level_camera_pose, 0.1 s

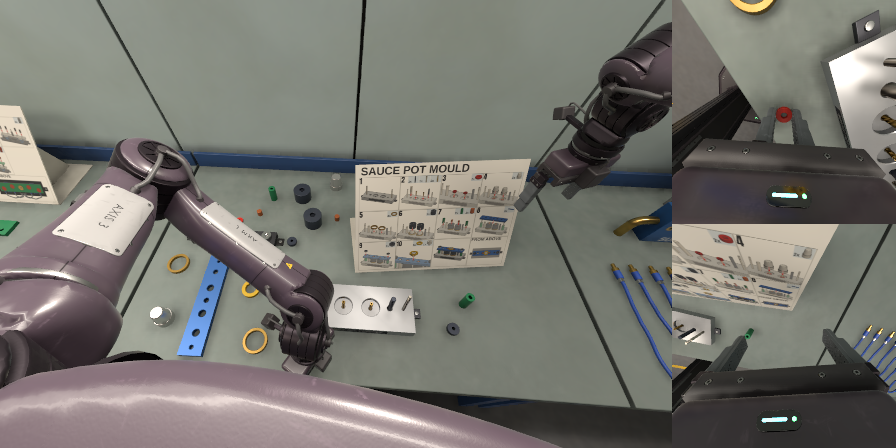R 438 447 386, 0 100 0, 96 0 28, 110. L -54 695 122, 0 100 0, 57 0 82, 23. Base. Camera 1580, 0 81 58, 100 0 0
R610612346500600500596500528110 L487674280500600500557500582023 B500500500

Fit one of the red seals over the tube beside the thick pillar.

R609612346500600500596500528110 L489667283500600500558500582021
